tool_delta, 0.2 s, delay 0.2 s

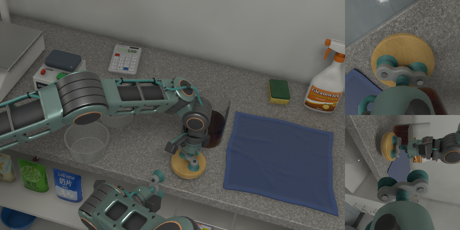R 37 880 639, 53 33 78, 1 -92 38, 40. L 127 978 797, 0 100 1, -49 -1 87, 0. Camera 1981, 6 71 71, 100 -8 0

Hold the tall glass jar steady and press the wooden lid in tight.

R543512569485489511500 L498502408500500500500
